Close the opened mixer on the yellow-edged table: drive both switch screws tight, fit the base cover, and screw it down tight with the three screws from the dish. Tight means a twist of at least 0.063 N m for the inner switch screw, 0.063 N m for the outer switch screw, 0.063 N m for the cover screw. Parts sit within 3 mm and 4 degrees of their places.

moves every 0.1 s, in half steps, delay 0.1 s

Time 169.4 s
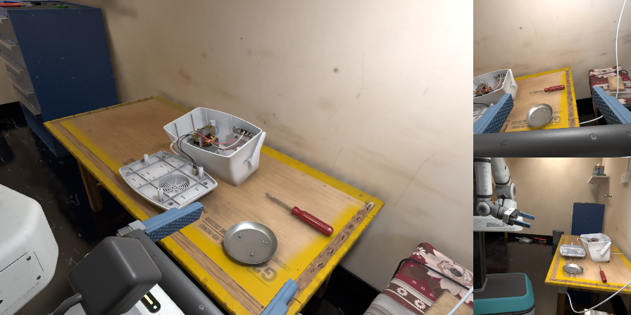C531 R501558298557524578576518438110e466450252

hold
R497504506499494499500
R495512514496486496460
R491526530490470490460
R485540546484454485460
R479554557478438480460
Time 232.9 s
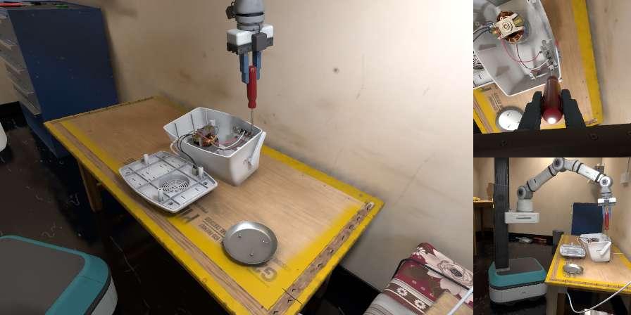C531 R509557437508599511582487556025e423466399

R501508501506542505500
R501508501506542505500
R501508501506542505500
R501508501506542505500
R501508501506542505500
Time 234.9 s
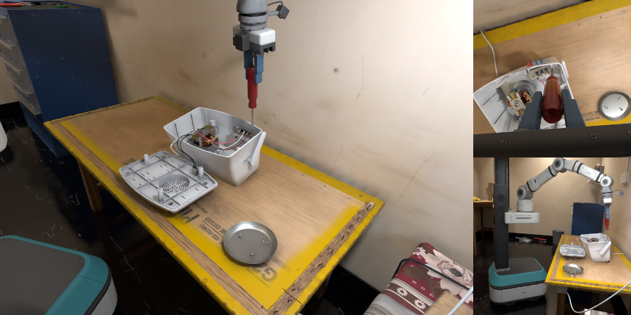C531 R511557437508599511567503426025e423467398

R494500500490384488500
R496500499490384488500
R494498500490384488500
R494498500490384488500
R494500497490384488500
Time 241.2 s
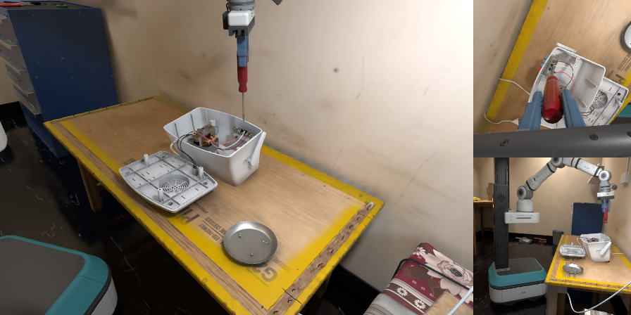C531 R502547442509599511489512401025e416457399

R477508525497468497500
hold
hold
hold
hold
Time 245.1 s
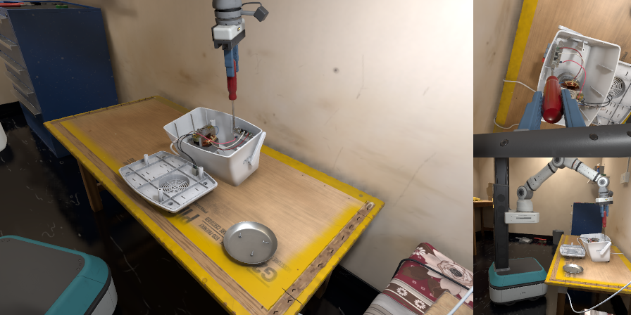C531 R496556448510599511459514410025e415458403

R496508496510620512500
R496508499510620512500
R496508499509620514500
R494508500510620512500
R494508500510620512500
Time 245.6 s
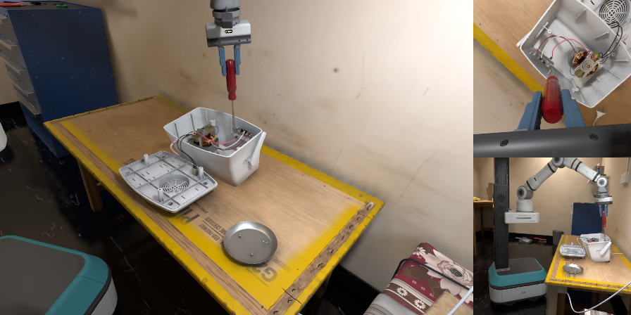C531 R495556447509599510401510496025e414457403

R496508502510620512500
R497508503510620515500
R497508506510620515500
R497508506509620514500
R497508506509620514500
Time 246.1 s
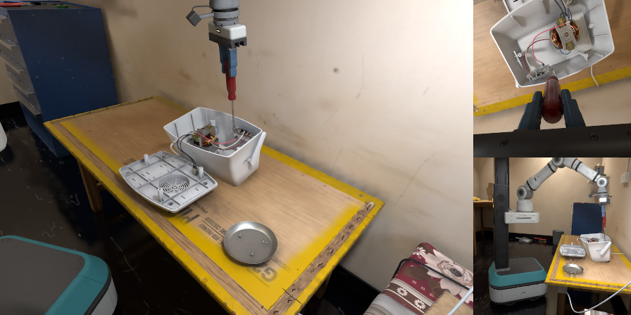C531 R494556448508599510451495587025e414457403

R500508506512620514500
R502508504512622514500
R503508506510622515500
R504508504510620515500
R503508503512620514500
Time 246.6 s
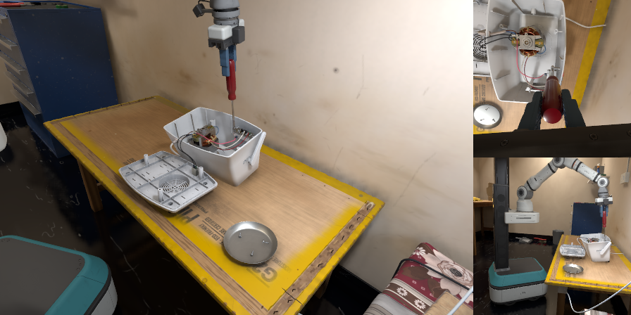C531 R494556449508599511556487582025e414458404

R504508501512620514500
R506508500512620514500
R506508500510620515500
R506508500512620514500
R504508498510620512500
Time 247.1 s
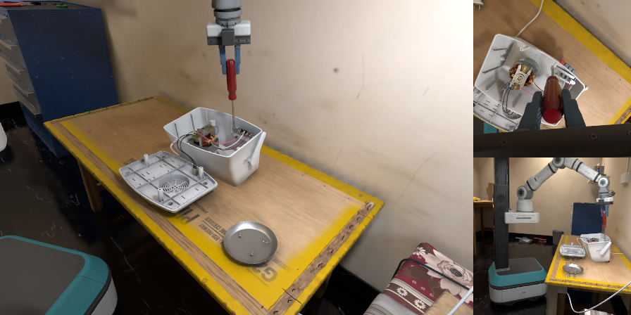C531 R495556450508599512599493487025e415458404

R504508496510612512500
R503502497506572508500
R500498497502520504500
R497498500496458496500
R496498502493410490500
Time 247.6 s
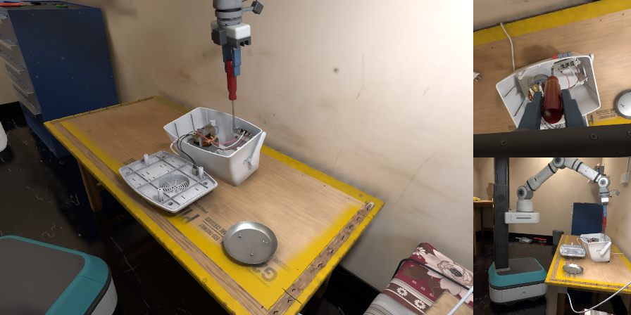C531 R496556449509599512565503424025e415458403

R494500503490390488500
R494500503490386488500
R494498500488384489500
R496498499488384489500
R494500497490386488500
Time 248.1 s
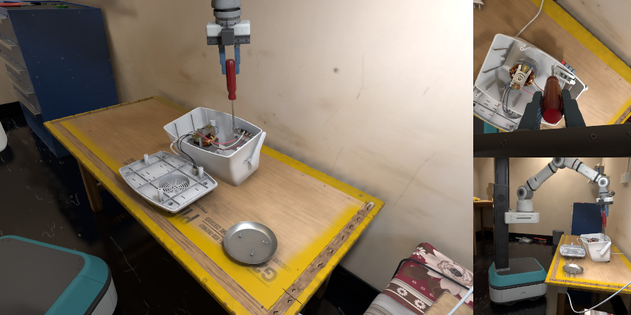C531 R495556450508599512599491509025e415458404

R493500496490386488500
R496500496488384489500
R497500494488384489500
R497500494488384489500
R498500493488384489500
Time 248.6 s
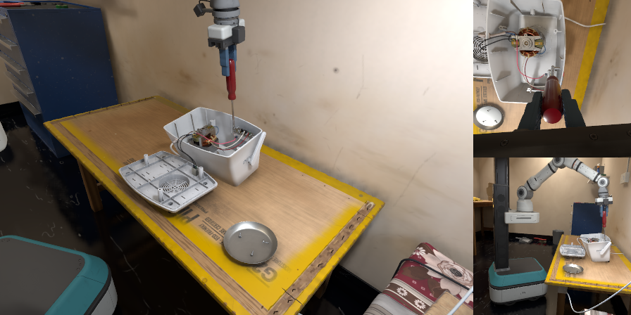C531 R494556449508599511539487591025e414457404

R500500494488384489500
R501502493488384489500
R501500493488384489500
R503500494488384489500
R504500496487384488500
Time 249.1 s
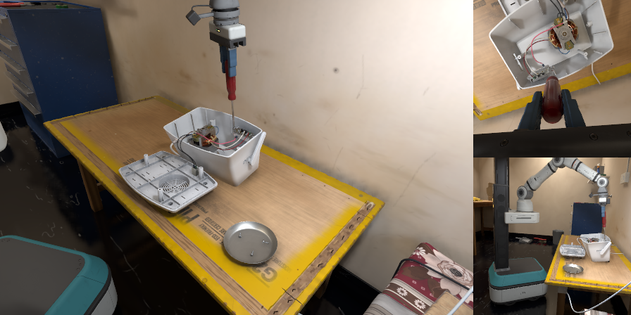C531 R494556447508599510437497578025e414457403

R503500497487384488500
R504500498488384489500
R504500498488384489500
R506500500490384488500
R504498501490384488500
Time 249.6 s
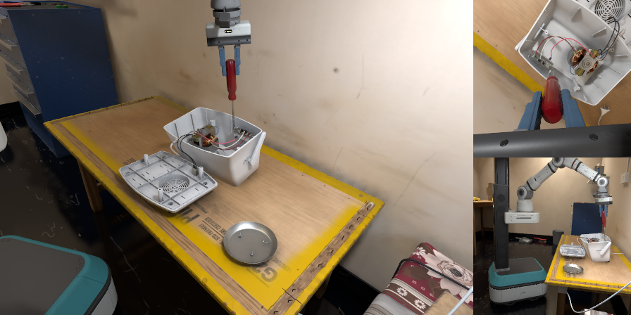C531 R495556447509599510402511483025e414457403

R504498504488386489500
R503498506490386488500
R502500504490384488500
R502498504491388489500
R500498503491414492500
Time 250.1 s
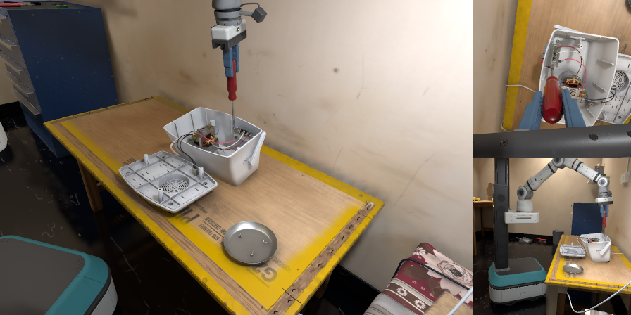C531 R496556448510599511469513406025e415458403

R500500503494444495500
R500504500497472497500
R500508500
R500508500500498500500
hold
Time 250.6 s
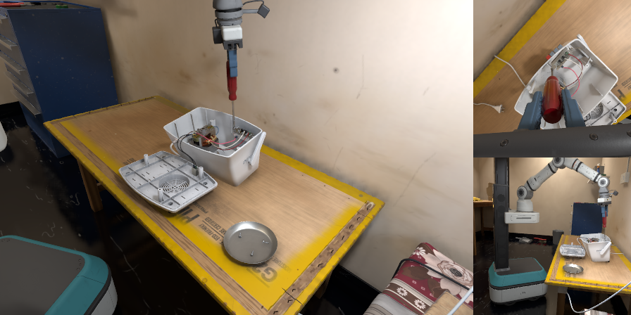C531 R497556448510599512516510402025e415458403

hold
R500508497505550507500
R498508496509598511500
R498510496510618512500
R497510497509620514500
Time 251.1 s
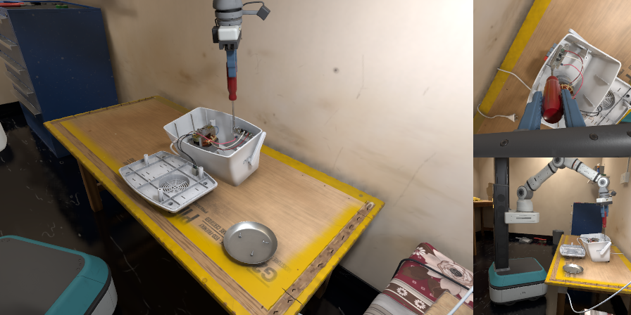C531 R497556448510599512482513402025e415458403

R497510497509622514500
R496510496510622512500
R494510497510622512500
R496508499509622514500
R496508502509622514500
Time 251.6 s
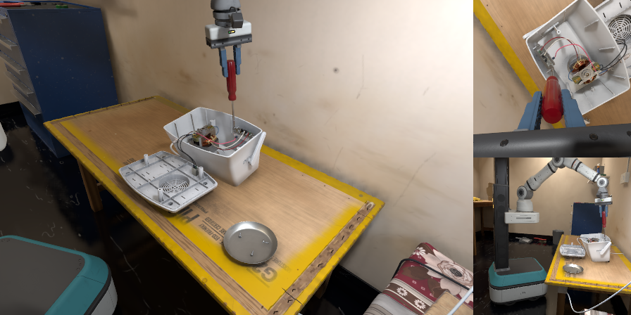C531 R495556447510599511405512473025e414457403

R494508500510622512500
R494508503510622512500
R496508504509622514500
R497508506509622514500
R497508503510622512500
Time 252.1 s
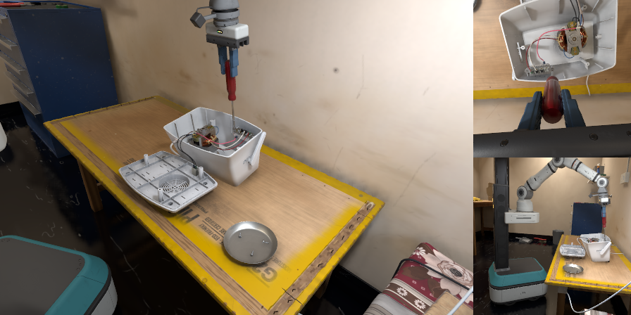C531 R494556448508599510432499573025e414457403

R499508504512622514500
R502508504510622515500
R503508506509622514500
R502508504509622514500
R503508503509622514500
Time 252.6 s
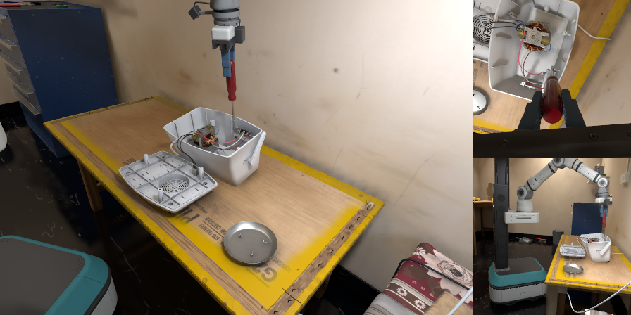C531 R494556449508599511535487593025e414458404

R504508501510622515500
R506508500510622515500
R506508500509622514500
R506508500509622514500
R504508498509622514500
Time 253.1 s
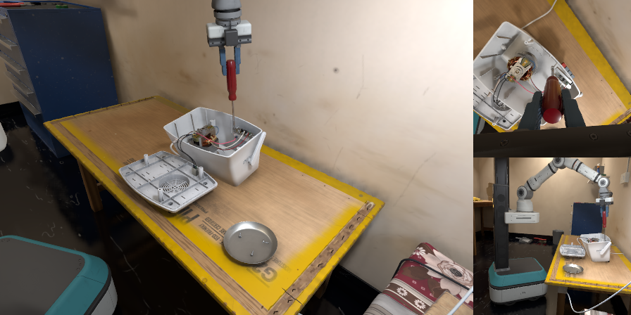C531 R495556450508599512599491509025e415459404

R504508496510622512500
R504508496510614512500
R503504497506572508500
R500500497500520503500
R497498500496460496500
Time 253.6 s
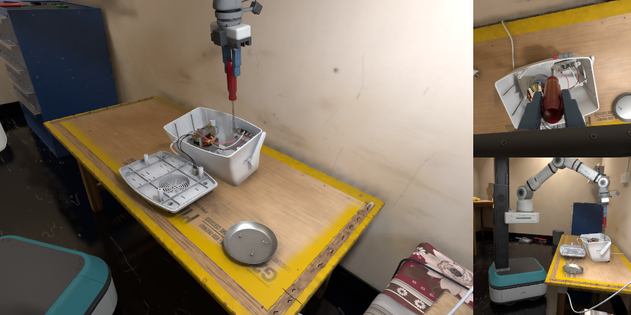C531 R496556449509599512565503424025e415459403

R496498502491412492500
R494498503488390489500
R493500502488386489500
R494500500490384488500
R494500497490384490500
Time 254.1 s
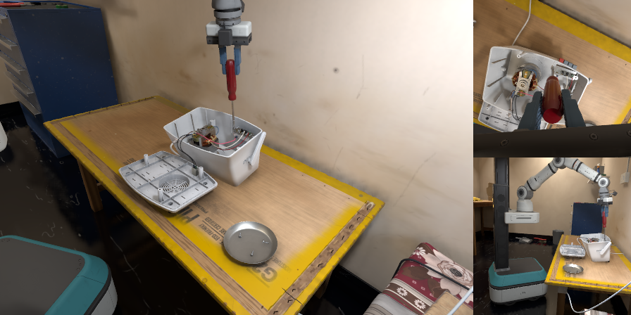C531 R495556450508599512599493487025e415458404

R494500497488384489500
R494500497488384489500
R496500496488384489500
R497500494488384489500
R498500493488384489500
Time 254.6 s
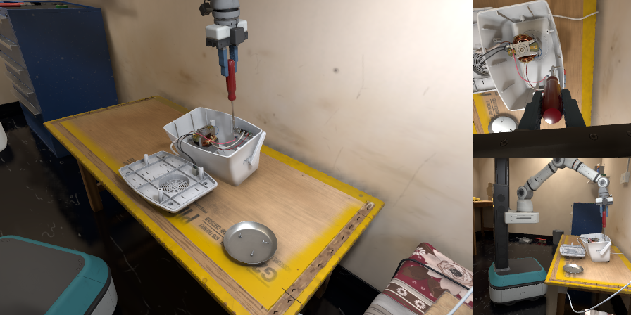C531 R494556449508599511557487581025e414458404

R498500493488384489500
R500502494488384489500
R500502494490384488500
R503500494490384488500
R503500494488384489500
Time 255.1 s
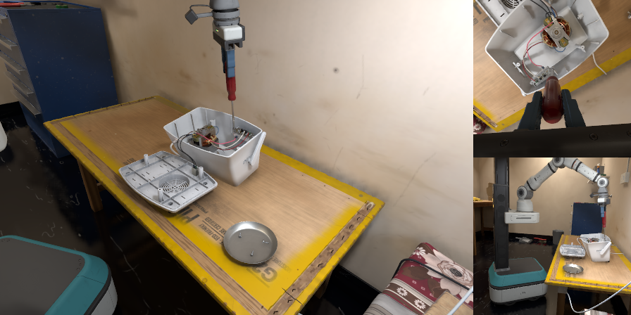C531 R494557448508599510455495589025e414457403

R504500496487386488500
R503500497488386486500
R504500498490384488500
R506498500488384489500
R506498500488384489500
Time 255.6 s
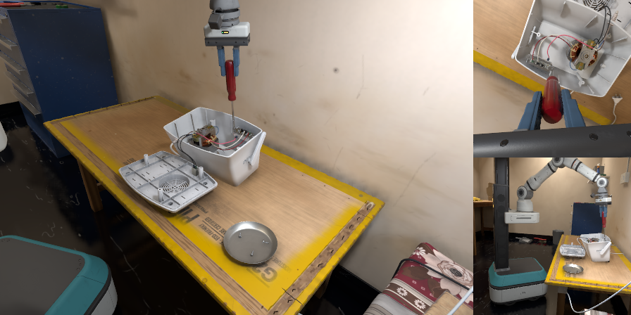C531 R495556447509599510401509504025e414457403

R504498501490384488500
R503500503490384488500
R504500504490384488500
R503500506490384488500
R502498504488388489500
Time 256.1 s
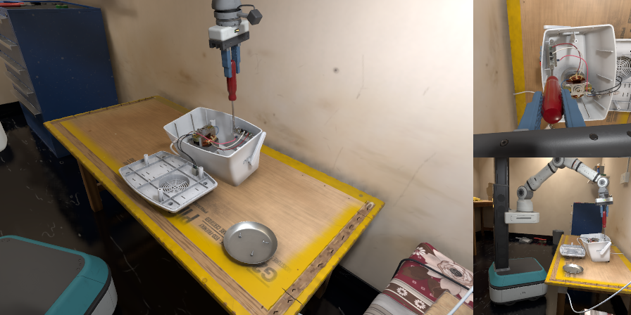C531 R496556447510599511450514415025e415458403

R500498503491414492500
R500500503494444495500
R499504501497472497500
R500508500
R500508500
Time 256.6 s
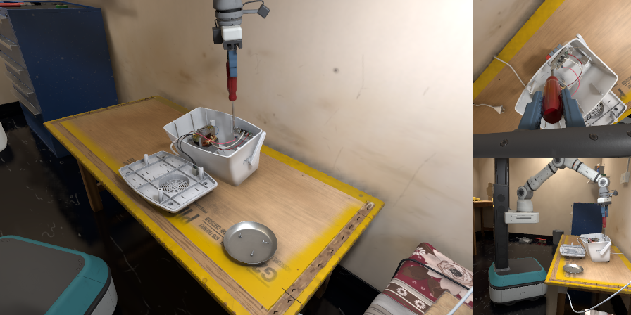C531 R497556449510599511515510402025e415458403

hold
R500508500
hold
R500508500501508501500
R500510497505548507500
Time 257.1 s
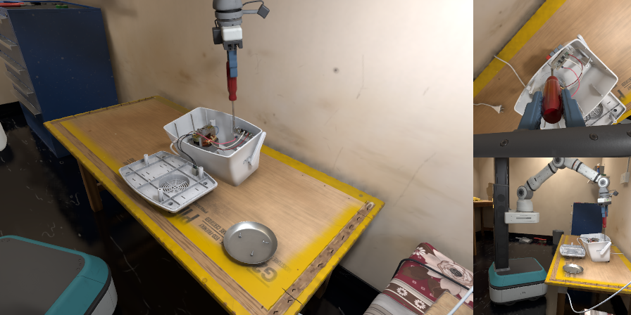C531 R497556449510599511516510402025e415459403

R500510494509594511500
R498510496510616512500
R498510496509620514500
R497510497509622514500
R496510496510622512500
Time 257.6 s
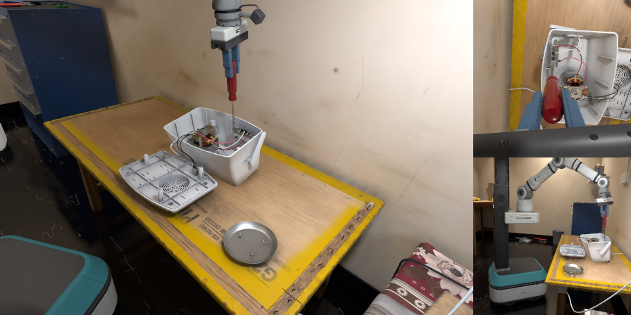C531 R496556447510599511442514420025e415458403

R494510497510622512500
R496510499509622514500
R496510502509622514500
R496510502509622514500
R494510503510622512500
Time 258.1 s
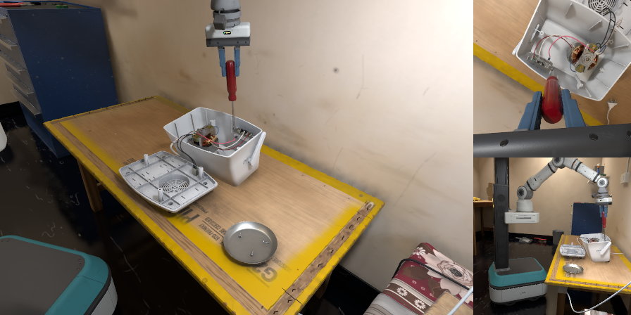C531 R495557447509599510402507517025e415458403

R494510503510622512500
R496510504509622514500
R499508504509622514500
R500508506509622514500
R500508506509622514500
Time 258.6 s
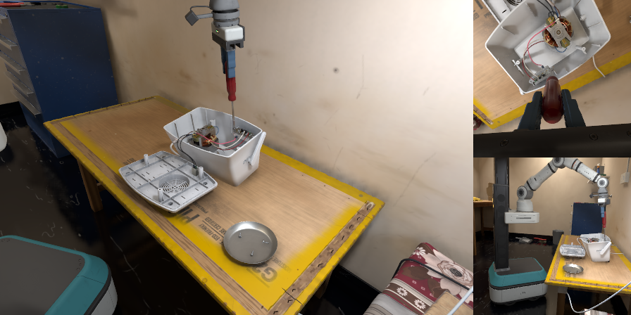C531 R494557448508599510470493595025e414458404

R502508504509620514500
R503508503510616512500
R501508501507590510500
R503508500505560507500
R503508500503544506500
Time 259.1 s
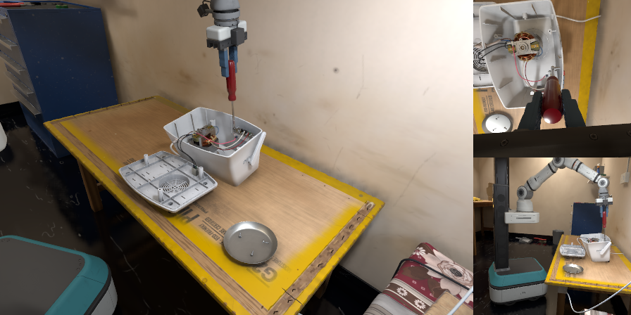C531 R494557449508599511565486575025e414458404

R503508500503542506500
R503508500503542506500
R503508500503548506500
R503508500505574510500
R506508500508602512500
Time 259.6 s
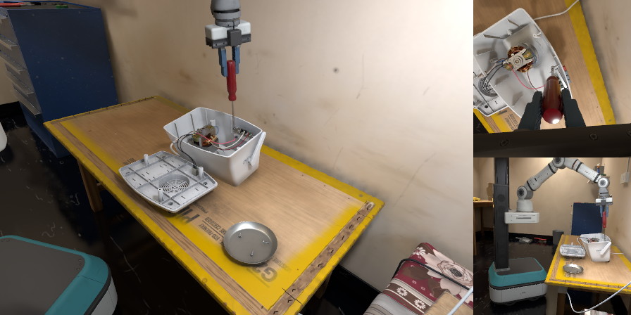C531 R495557450508599512589488544025e415458404

R506510500509618514500
R506510497509622514500
R504510496509622514500
R504508496509614514500
R501504496506574508500
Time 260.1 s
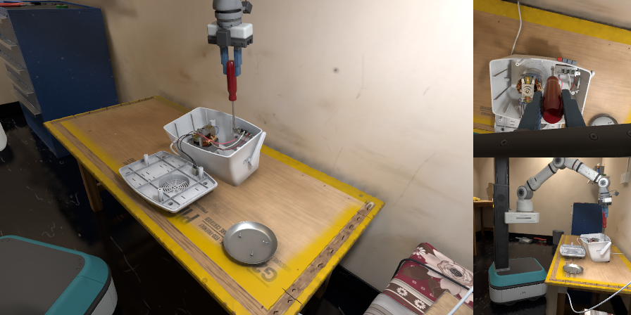C531 R496557450509599512584499446025e415459404

R499500499500522503500
R497498500496460496500
R496498502491412492500
R494498500488388489500
R494500500488384489500
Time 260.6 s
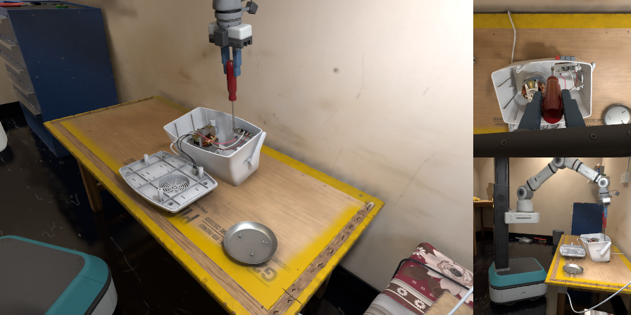C531 R496556449509599512585499447025e415459404

R494500500488384489500
R493500499488384489500
R494500497488384489500
R496500496488384489500
R497500494488384489500
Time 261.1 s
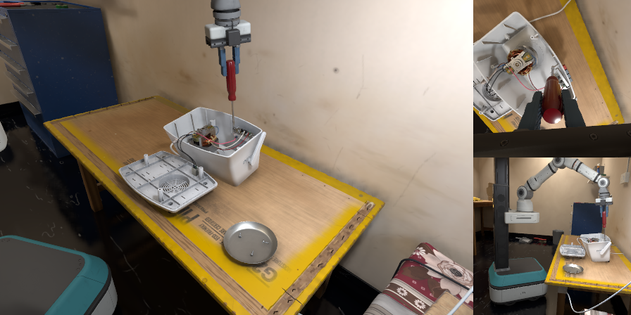C531 R494556450508599512586488549025e415458404

R497500494488384489500
R497500494488386489500
R498500493487386488500
R498500493488384486500
R501500493488384489500
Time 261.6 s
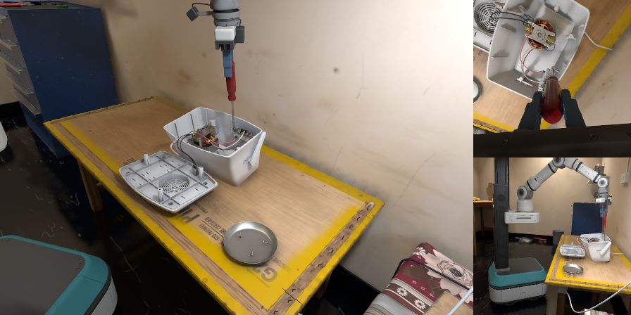C531 R494557448508599510497490599025e414458404

R503500494488384489500
R503500494488384489500
R503500494488384489500
R504500496488384489500
R504500498488384489500
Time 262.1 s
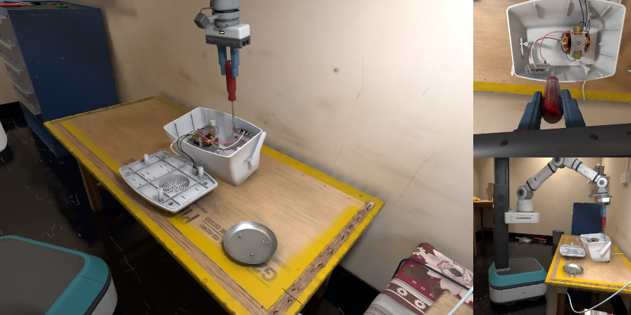C531 R495557447508599510411503545025e414457403

R504500501488384486500
R504500501488384486500
R504498501488384489500
R504498501488384489500
R503500503490384488500
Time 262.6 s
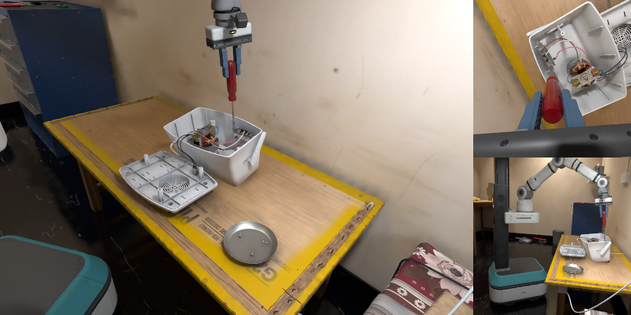C531 R496557447510599510419514443025e415458403

R502500504490384488500
R502498504488390489500
R502498504491414492500
R500500503494444495500
R500504500497472497500
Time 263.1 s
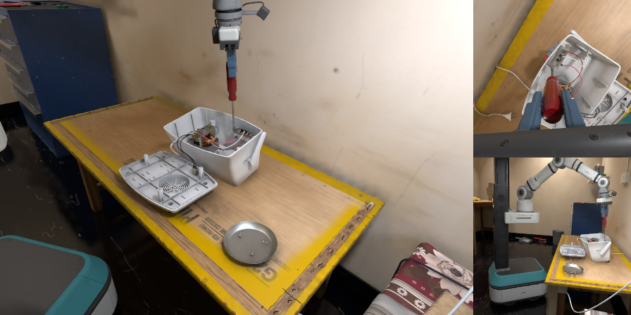C531 R497556448509599511503511401025e415458403

R500508500
R500508500
hold
hold
hold
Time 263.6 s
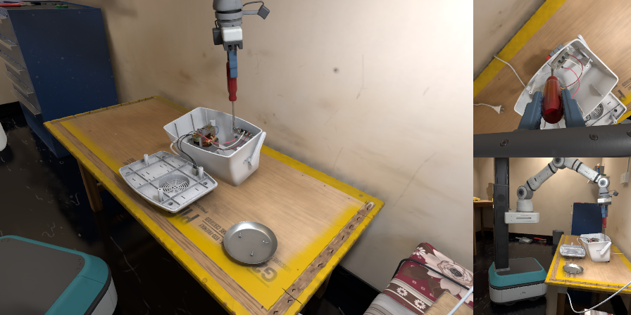C531 R497557449510599511516510402025e415459403

R500508497503548506500
R500510494509598511500
R498510493510620512500
R497510494510622512500
R497510497509620514500
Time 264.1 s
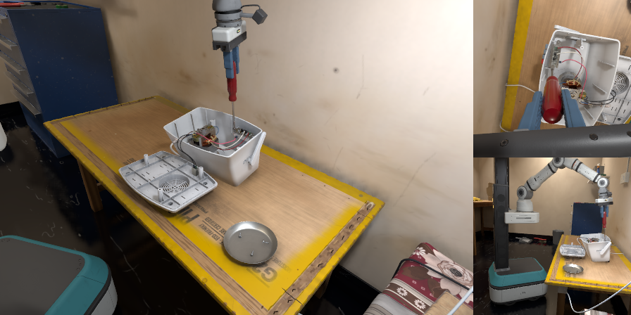C531 R496557447510599511451515414025e415458403

R497510497509620514500
R496510499510622512500
R496510499510618512500
R497510500507590510500
R497510500505560507500
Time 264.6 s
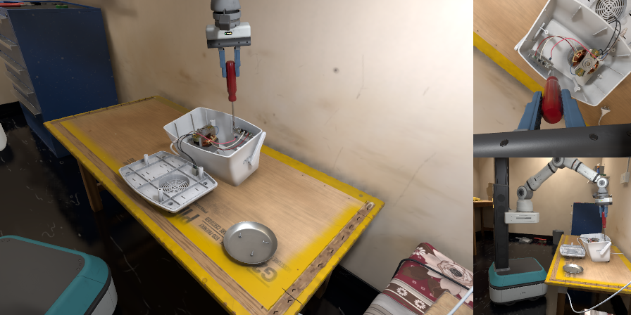C531 R495557447509599510400509501025e415458403

R499508501502546504500
R499508501502542504500
R499510501502542504500
R499510499502542504500
R500510500503542506500
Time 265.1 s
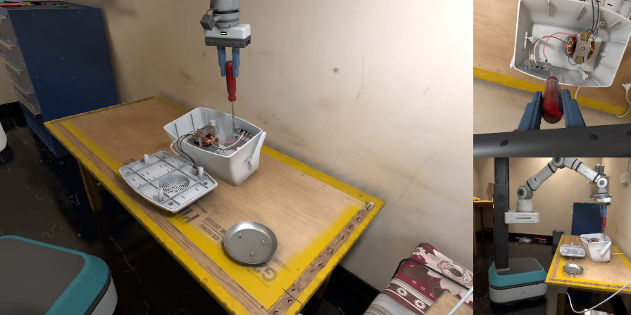C531 R495557447509599510409504540025e415458403

R500510500503542506500
R499508501502542504500
R499508501502542504500
R499510501502542504500
R500510500502542504500
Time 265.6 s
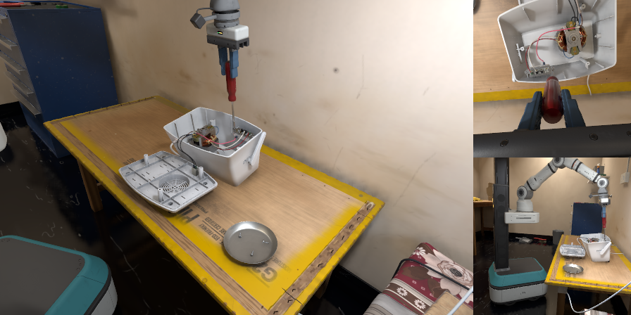C531 R494557447508599510429499570025e414458403

R499508501502544504500
R500508500502544504500
R500508500502542504500
R500508500503542506500
R500508500502542504500
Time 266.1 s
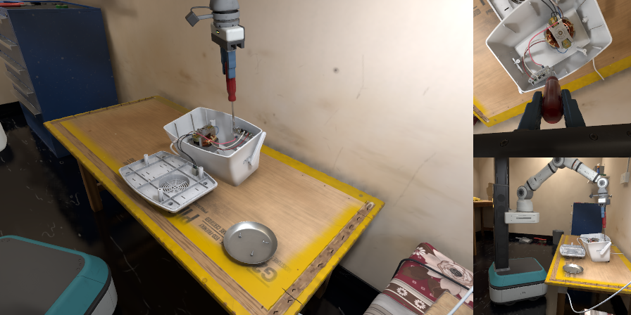C531 R494557448508599510459494591025e414458404

R500508500502542504500
R500508500502542504500
R501508501503542506500
R500500500499498501500
hold
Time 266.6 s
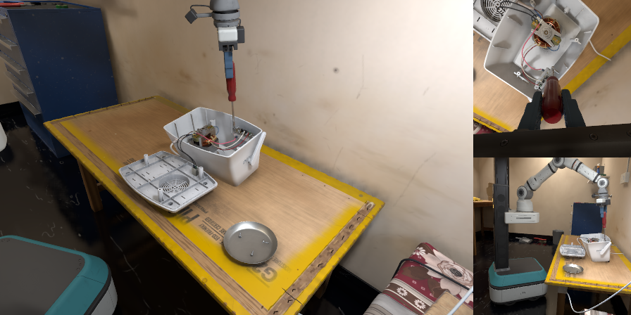C531 R494557448507599510491490599025e414458404

hold
R500500500500500500500
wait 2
R500498500
R499494499
R500482494
R501470490501502501500
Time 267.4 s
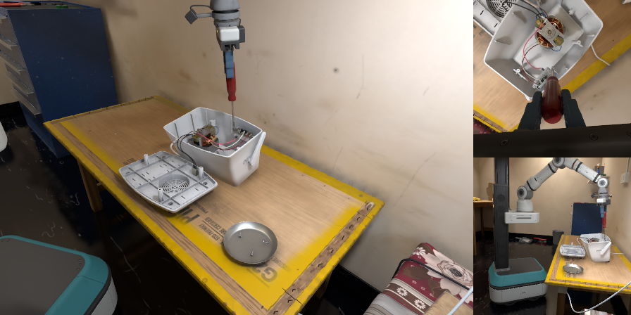C531 R494557448507599510482492598025e414458404

R505462474507510504500
R510460457513518509500
R519466430522526515500
R526478410528534520500
R530496394532540524500
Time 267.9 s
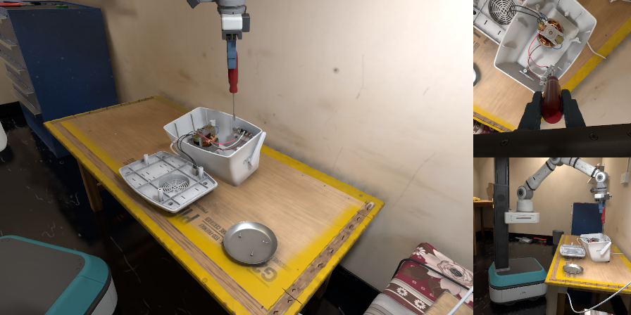C531 R496548439503598518495482598025e414454396

R531510387536542526500
R528520384538542524500
R521524383538542524500
R514532385539542525500
R508538385541542524500
